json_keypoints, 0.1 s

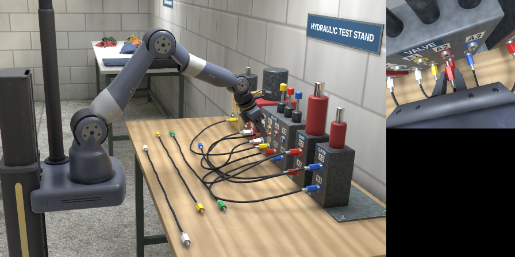R 709 70 142, 50 1 -87, 1 -100 0, 20. Base. Camera 49 -1508 694, 23 93 -30, 97 -23 2
{"arm": {"points": [649.0, 69.4, 245.5, 708.6, 90.6, 141.6, 709.0, 50.4, 141.4]}, "base": [0.0, 0.0, 0.000]}

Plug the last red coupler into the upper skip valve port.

{"arm": {"points": [660.8, 68.1, 245.3, 719.7, 79.3, 140.9, 719.9, 59.2, 140.8]}}
